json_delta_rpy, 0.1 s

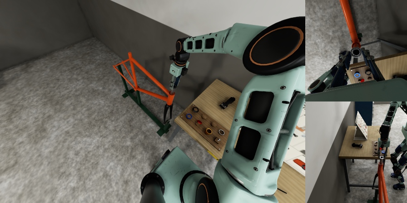R 407 431 137, 0 0 -100, 100 -1 0, 40. Base. Camera -33 185 683, 36 39 -85, 73 -68 0

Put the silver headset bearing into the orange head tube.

{"arm": {"position": {"x": 0.0, "y": -0.1, "z": -11.0}, "grip": 0.23}}
